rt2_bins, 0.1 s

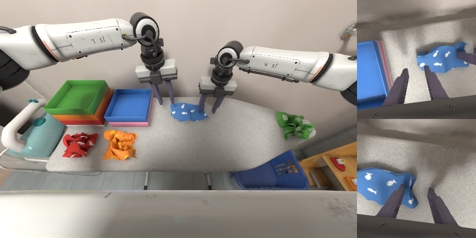R 504 -135 902, 0 7 -100, 0 -100 -7, 55. L 499 51 968, 0 -14 -99, 0 -99 14, 39. Base. Head 0 55. Camera 142 0 1341, 57 0 -82, 0 -100 0

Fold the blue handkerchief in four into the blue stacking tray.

0 128 127 131 127 129 125 145 128 128 128 130 129 132 172 128 128 128 128 128
